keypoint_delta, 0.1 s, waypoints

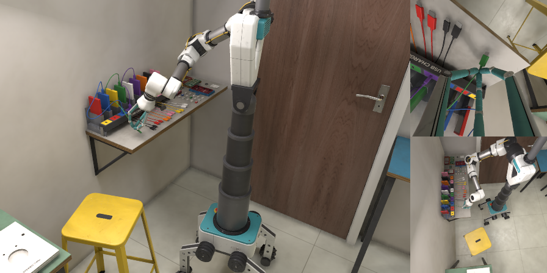R -310 863 1494, -41 89 21, -45 0 -89, 2, tips 0 -7 201, 6 6 201, -6 5 200. Base. Camera 1737, 2 52 85, 100 -4 0

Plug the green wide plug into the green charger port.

R500500501498500494502500502t500508497i492494496m507495497 B500500500
